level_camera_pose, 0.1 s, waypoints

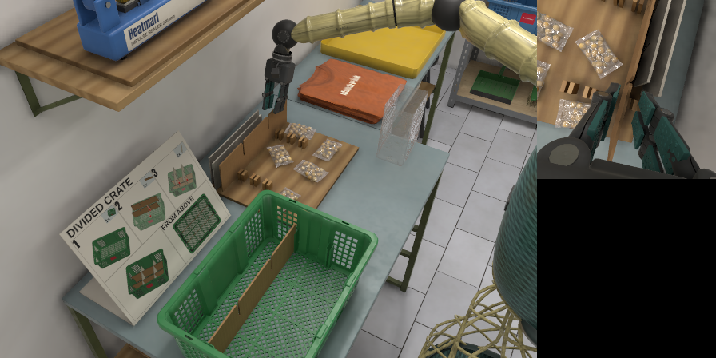R -2 996 1360, -18 94 -29, -85 0 52, 29. Camera 1134, -1 70 71, 100 2 0
R500749590482594471415500552029

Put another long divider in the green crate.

R500755590481594471415500553029
